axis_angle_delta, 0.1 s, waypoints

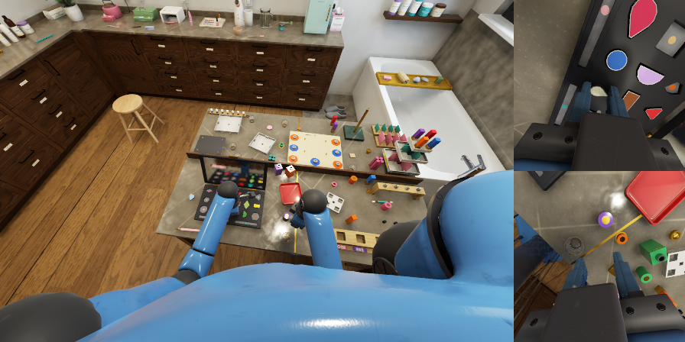R 299 -214 132, 8 0 -100, 72 -69 6, 42. L 415 34 27, 0 0 -100, 100 -6 0, 27. Base. Camera 98 -13 864, 53 -10 -84, -18 -98 0

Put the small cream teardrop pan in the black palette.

right position: 0.1 -0.1 -0.1; rotation: 0.22 0.19 0.96 0.5
left position: 0.0 0.1 -0.1; rotation: 0.10 0.61 -0.79 0.4; gripper: 3.2
base: 0.0 0.0 0.0
